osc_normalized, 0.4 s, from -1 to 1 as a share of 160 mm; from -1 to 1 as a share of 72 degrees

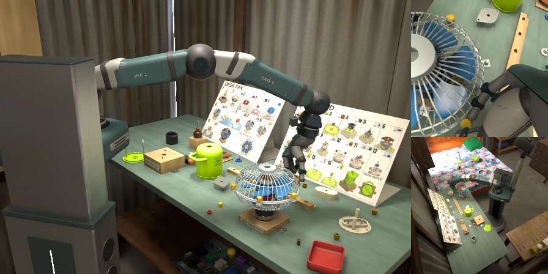R 204 -602 123, -54 -18 -82, 61 58 -53, 12, tips 20 13 125, 21 40 116, 5 40 64. Base. Camera -836 -598 615, 91 24 -33, 26 -97 0

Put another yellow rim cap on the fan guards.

[0.000, 0.000, 0.000, 0.000, 0.000, 0.000, 0.56, -0.001, -0.026, 0.000, 0.003, 0.010, 0.005, 0.000, 0.000, 0.000, 0.000, 0.000, 0.000]
